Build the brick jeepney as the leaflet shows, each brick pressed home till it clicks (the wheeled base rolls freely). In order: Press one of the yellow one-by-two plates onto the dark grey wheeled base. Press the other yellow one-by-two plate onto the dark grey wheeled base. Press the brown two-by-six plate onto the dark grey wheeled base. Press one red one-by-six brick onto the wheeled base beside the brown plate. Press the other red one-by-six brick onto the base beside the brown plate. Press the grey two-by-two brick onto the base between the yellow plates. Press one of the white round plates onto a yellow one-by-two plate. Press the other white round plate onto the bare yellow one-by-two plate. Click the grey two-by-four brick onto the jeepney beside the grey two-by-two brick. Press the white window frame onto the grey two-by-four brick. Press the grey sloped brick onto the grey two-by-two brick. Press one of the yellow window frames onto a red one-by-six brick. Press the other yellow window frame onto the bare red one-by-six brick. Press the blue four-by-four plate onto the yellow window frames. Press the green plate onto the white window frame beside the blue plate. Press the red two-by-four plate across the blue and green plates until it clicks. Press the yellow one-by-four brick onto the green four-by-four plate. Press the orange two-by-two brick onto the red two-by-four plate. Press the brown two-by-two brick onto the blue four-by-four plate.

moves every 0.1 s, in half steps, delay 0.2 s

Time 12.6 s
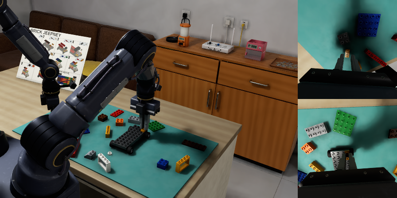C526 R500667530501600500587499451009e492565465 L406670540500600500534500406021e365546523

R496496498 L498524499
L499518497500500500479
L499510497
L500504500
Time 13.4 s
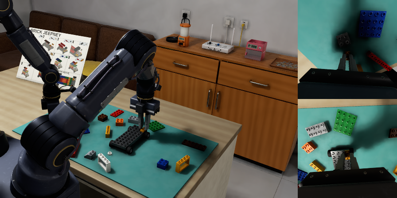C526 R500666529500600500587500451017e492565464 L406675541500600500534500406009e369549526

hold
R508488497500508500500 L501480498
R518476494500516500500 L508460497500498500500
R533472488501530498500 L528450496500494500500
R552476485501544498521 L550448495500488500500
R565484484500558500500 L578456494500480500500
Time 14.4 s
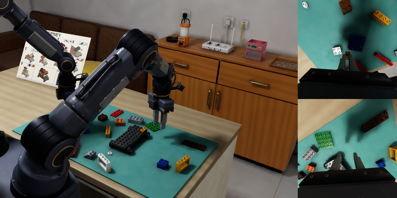C526 R520661525500600500545500411038e494564461 L429661539499600500552500415009e377547520

R578514478501568498500 L619494489501472498500
R576518478501570498500 L619498489501472498500
R574520479500568500500 L621502490499470497500
R569520481500562500500 L620506492499470497500
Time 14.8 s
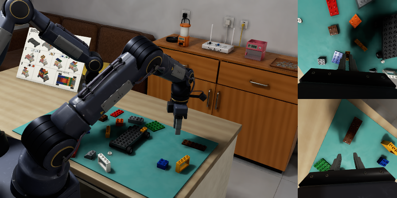C526 R537664520500600500494500400038e498569462 L456659537499600500569501428009e395554518

R556518484501552498500 L618510493501472498500
R540516488501536498500 L607512493501474498500
R522512494500522500500 L587512493501478498500
R508506497 L560512497501484498500
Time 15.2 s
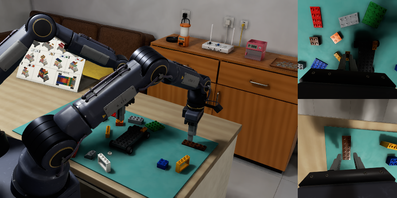C526 R550669517500600500457500410038e502577464 L481662535499600499583500444009e413569514

L533512499501492498500
R496496498501500498500 L513506499
R496496500
hold
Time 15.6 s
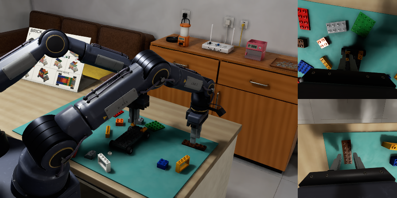C526 R551670517499600500453500412038e502578465 L490664535500600500587500451009e420576513

hold
R498498499
L496498498500498500500
hold
hold
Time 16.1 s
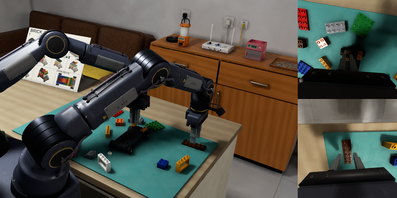C526 R551670517500600500453500412038e502578465 L490664535500600500587500451009e420577512

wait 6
L496506500500502500500
L493514501
L493512501
L492504503
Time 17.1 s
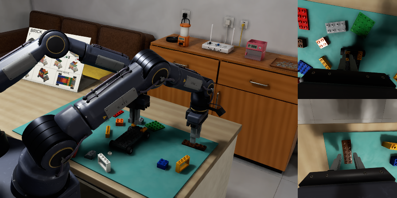C526 R551670517500600500453500412038e502578465 L490665535500600500587500451009e420577512

L493508501
L496516500
hold
hold
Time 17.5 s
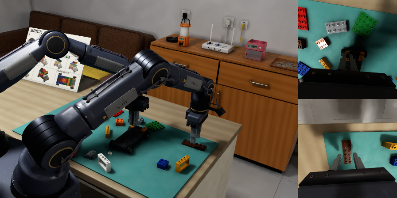C526 R551670517500600500453500412038e502578465 L489667535500600500587500451009e420577513

hold
R498510499 L496504498500500500510
R498520499 L496498498500500500508
R496522498
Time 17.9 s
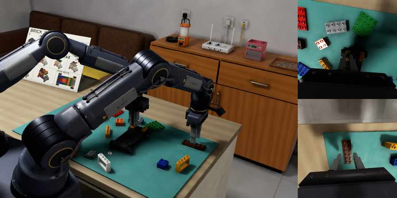C526 R551670517500600500453500412038e502578465 L490667535500600500587500451009e420578513

R496516498500500500462
R496510498
hold
R498500499
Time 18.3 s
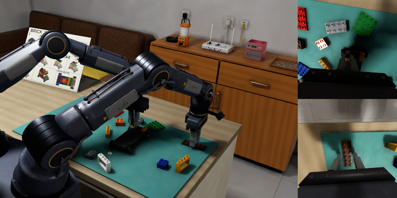C526 R551675517500600500453500412038e503580465 L489667535500600500587500451016e420578513

hold
L498498499
hold
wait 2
R487476499500492500500e498486490 L494490498
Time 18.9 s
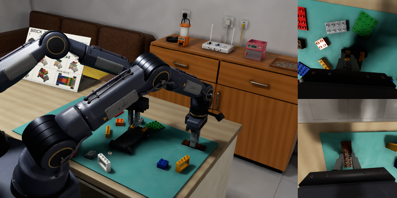C526 R551675517500600500453500412025e503581466 L489667535500600500587500451017e420578513

R473454497500484500500e492466484 L490480498
R452442495500470500500 L473474493500498500500
R429446494500456500500 L453474487500494500511
R407452494498442499500 L430478482500492500500
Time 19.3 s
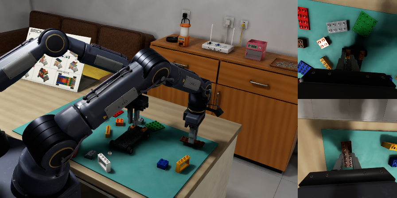C526 R546668516500600500464500407025e501573462 L487664535500600500587500451017e418574513

R397462492498434499500 L410484478500490500500
R393470492500432500500 L396492474500488500500
R391478491500430500500 L386498472500486500500
R389486491500430500500 L382502471500484500500
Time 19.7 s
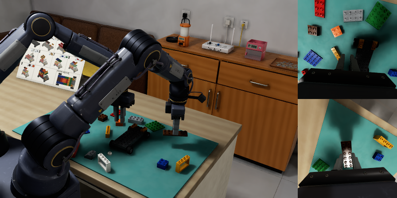C526 R525660515500600500510500400025e493560456 L470661530500600500591500458027e406559511

R391492491499432502500 L382506471499486502500
R391500491499430502500 L381508468499486502500
R393506492500432500500e488488493 L382510471499486502500
R404514492500438500500 L383512469500486500500
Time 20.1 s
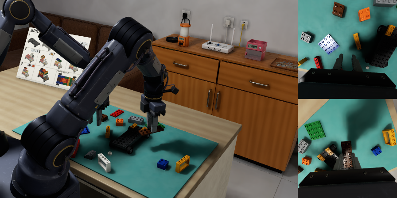C526 R505658513500600500553500415025e489554452 L448662524500600500594500466028e395549509

R422520494500450500500 L389514469500486500500
R444526494499464502500 L402514474499488502500
R467524497499480502500 L422512480499490502500
R485514500500490500500 L445510486
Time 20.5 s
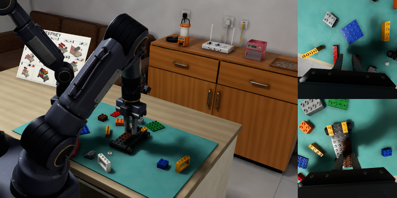C526 R486662512500600500584500445025e486552452 L424665518501600500597499477028e383541505

L465506490500496500500
R499498497 L483502493
hold
L498500499
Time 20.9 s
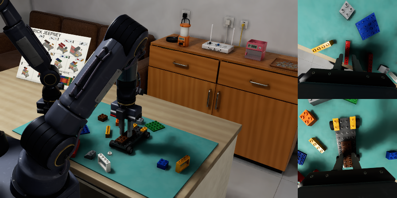C526 R483664512500600500587500451025e486553454 L414666515501600500598499481028e377539504

hold
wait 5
R498506499
R499514502
R497510501
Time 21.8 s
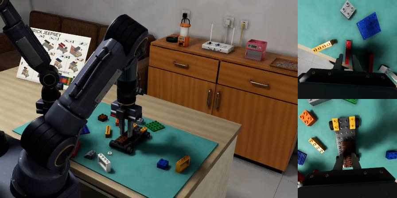C526 R483664512500600500587500451025e486553454 L413667515500600500598500481028e377539504

R495504502
R496506500
R496514498
R496522498
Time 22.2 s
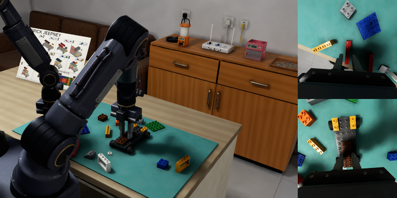C526 R483666512501600500587499451025e486553455 L414666515500600500598500481028e377539504

R495528496
R495532496
R495534496
R495534496
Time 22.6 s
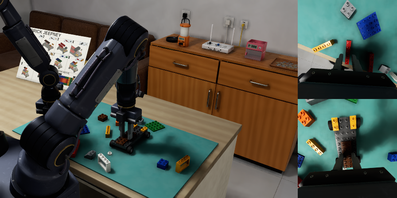C526 R483667512501600500587499451025e487554456 L413667515500600500598500481028e378539504

hold
hold
hold
R494514493498500504510 L502518501
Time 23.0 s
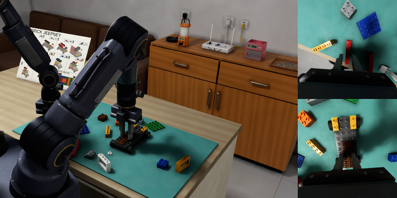C526 R484667512501600501587499451025e487554456 L413667515501600500598499481028e378539504

R494494493498500504508 L502534501
R496490498 L500530500
L498520499500500500472
L496510498
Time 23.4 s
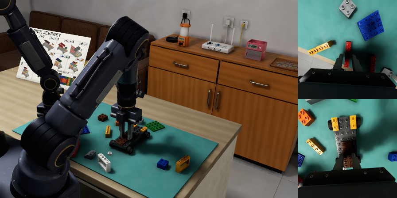C526 R483667512500600500587500451025e487554456 L414672516500600500598500481028e381541505

L498504499
hold
hold
hold
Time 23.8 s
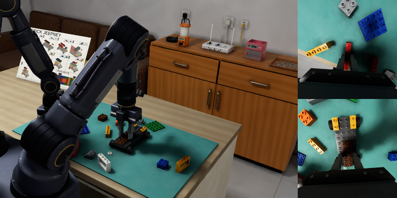C526 R483666512500600500587500451033e487554455 L414674516500600500598500481015e384543507

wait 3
R499488487500496500500 L507484499
R499476471500492500500 L519466497500502500500
R499472445501486498500 L536454496500506500500
R500474422500478500495 L556450500500510500500
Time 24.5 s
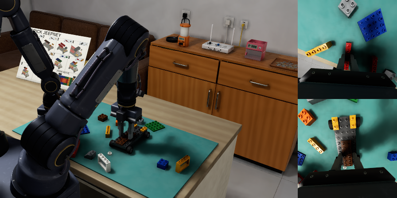C526 R483666511499600500588500452033e487553454 L415672516500600500598500481014e384542506

R502480401500472500500 L576454499500512500500
R502488386500466500500 L594460498500514500500e527510503
R502494380500464500500 L603472497500514500500e545520506
R502498380500466500500 L608482500500516500500e559528505
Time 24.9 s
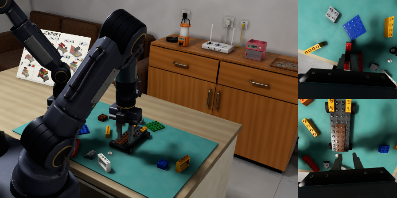C526 R483660495500600500594500466033e485546439 L426662516500600500597500475014e382540503

R500500392498470499500 L611492499501516498500e568536504
R499502413498474499500 L607500499501516498500
R499504439498482499500 L604504500501516498500
R499504461500490500500 L600508500501516498500
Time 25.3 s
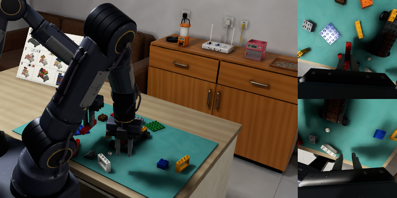C526 R484660470500600501600500491028e478540421 L450658515499600500593500464014e393546505

R499502482 L585510499501512498500
R498500495500498500500 L567512500501510498500
L544510499501506498500
L524508499500504500500
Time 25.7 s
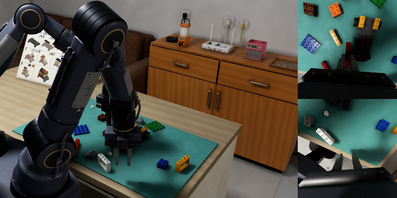C526 R485661461500600501600500500028e475539415 L471660515499600500589501454014e407556505

L509504499
hold
hold
hold
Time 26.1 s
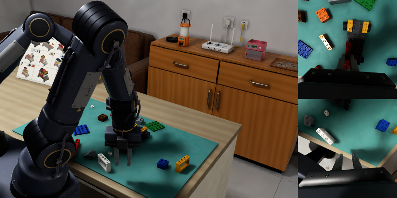C526 R485661461500600500600500500028e475539415 L478662515499600500587501450014e413561505

hold
hold
L497498501
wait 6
L496506498
L495512496
L497512497
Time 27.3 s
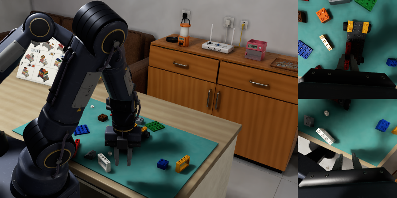C526 R485661461500600500600500500028e475539415 L478662516500600500587501450014e413561505

L499508497
L499506497501498498500
L501504498
L499508497
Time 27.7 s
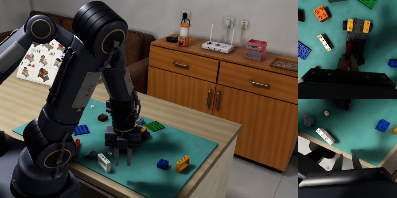C526 R485661461500600500600500500028e475539415 L478664515500600500587500451014e414562505

R498498499 L498516499
L498522499
L496528498
L497530497
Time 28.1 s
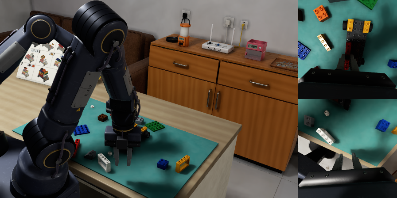C526 R484661461500600501600500500028e475539415 L478665515500600501587500451014e414563505

L495530496497500501500
hold
hold
L495518496497500501510
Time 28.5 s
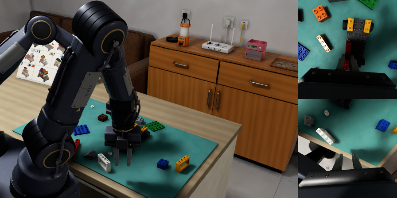C526 R484661461500600500600500500028e475539416 L478666516501600501587500451015e414563505

L495508496499500502508
L495498496
L497496497
hold
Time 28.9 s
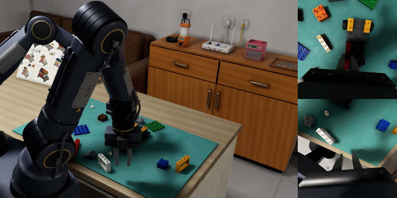C526 R485661461500600500600500500028e475539415 L478666515500600501587500451014e414563505

L496496498
hold
hold
hold
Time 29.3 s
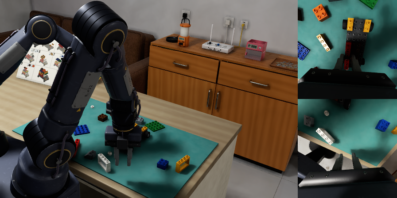C526 R485661461500600500600500500028e475539415 L478665515500600500587501451022e414563505

L496488500
R496498500 L492476503
R489498506 L478468512498502499500
R479498515 L461468525498504499500
R459498531 L442472541500504500500
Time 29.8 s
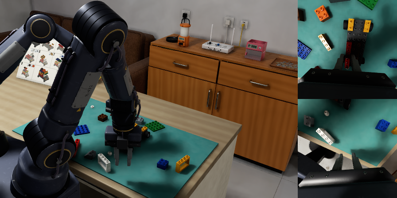C526 R484661461500600500600500500028e475539415 L478663515500600500587501451022e413561505

R440498546 L425478551500504500521
R422500563 L409484562500506500500
R409502573 L402490568500506500500
R406504576 L400498569500506500500
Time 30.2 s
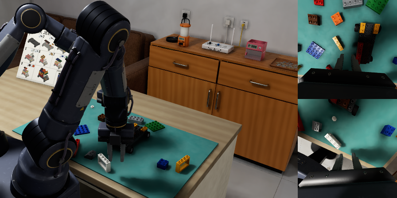C526 R475660469500600500600500500028e477540423 L464657525500600500586500448022e399553511

R406506576 L401502567500506500500
R404508575 L401504565502506501500
R406512574e487526605 L401506567502506501500
R418516566 L403508566500506500500
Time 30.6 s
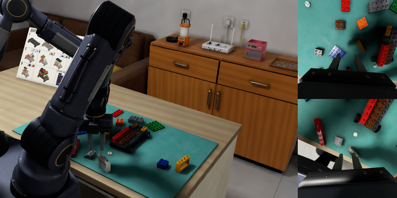C526 R455662486500600500600500500028e477543444 L443657540500600500583499444043e384548518

R432518554 L406510565500506500500
R452516536 L419510553500506500500
R472512521 L437508543
R488506508 L455508529501502503500
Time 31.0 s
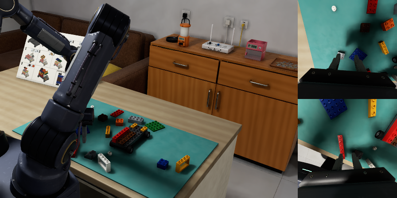C526 R438665499500600500600500500028e472548461 L422659554501600500580499440043e372547523

L472506516
L487502505
hold
hold
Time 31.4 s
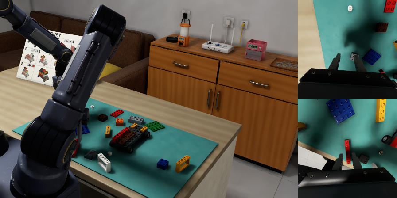C526 R436666501500600500600500500028e471549463 L414661560500600500579500439043e369548525

hold
hold
R501500498 L503500497
hold
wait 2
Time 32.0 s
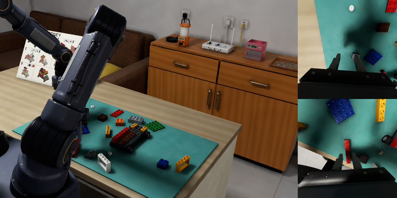C526 R436667501500600500600500500028e472549463 L414661560500600500579500439043e369548525

R501518498
R501536498
R501534498
R501520498500500500472
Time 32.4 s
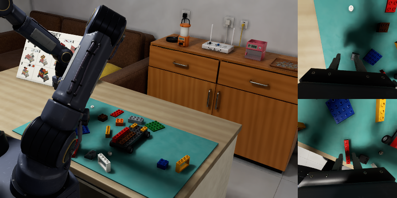C526 R436668501500600500600500500028e471549464 L414661560500600500579500439043e369548525

R499510497
R498504499
hold
hold
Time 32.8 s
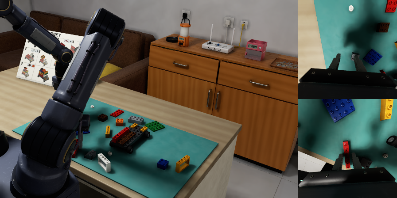C526 R436674501500600500600500500020e470552469 L414661560500600500579500439043e369548525

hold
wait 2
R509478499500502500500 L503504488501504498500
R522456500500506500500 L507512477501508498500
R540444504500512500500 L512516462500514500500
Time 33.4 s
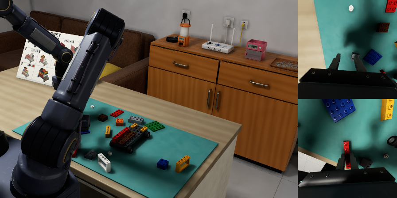C526 R436673501500600500600500500015e471551467 L414661559500600500579500439043e369548525

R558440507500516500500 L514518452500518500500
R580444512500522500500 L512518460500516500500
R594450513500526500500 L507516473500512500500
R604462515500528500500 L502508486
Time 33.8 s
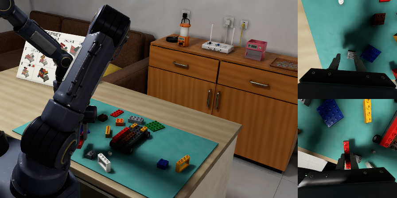C526 R447661502500600500600500490015e477546454 L417665551500600500572500431043e372548524

R608472517498530499500 L500502494
R604488515498530499500
R602502514501530498500
R586520512501524498500
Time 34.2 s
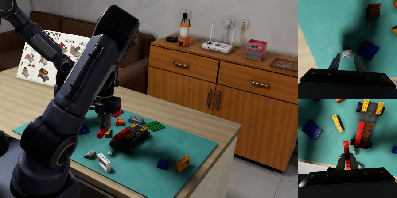C526 R469654506499600500595500469015e482547446 L418667549500600500570500428043e373548524

R568534509501518498500
R545536506501512498500e525526517 L498498499
R526528504501508498500
R510514502
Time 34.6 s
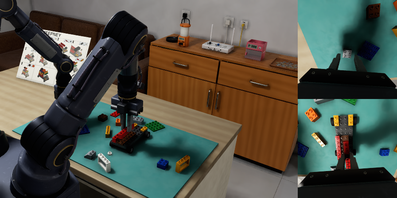C526 R487659509500600500589500454015e488551448 L418667549500600500570500428043e373548524

hold
hold
hold
hold
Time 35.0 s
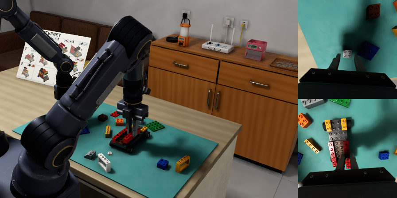C526 R489662509500600500588500452015e489553449 L418667549500600500570500428043e373548524

hold
hold
R498496499
hold
R498498499
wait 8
R499506497
R497512497499502502500
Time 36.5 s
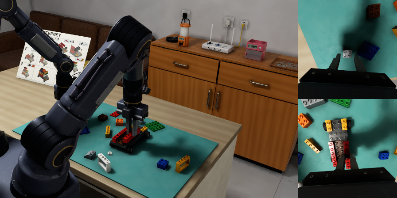C526 R489662509500600500588500452015e489552449 L418667549500600500570500428043e373548524

R497512497
R498508499500500500500
R497506501
R495506502
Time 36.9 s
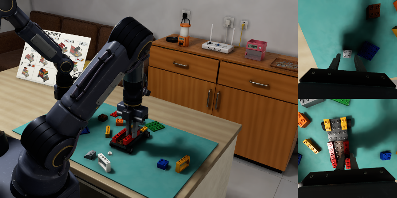C526 R489664509499600499587500451015e489553450 L418667549500600500570500428043e373548524

R496508500
R496512498
R497520497
R497524497
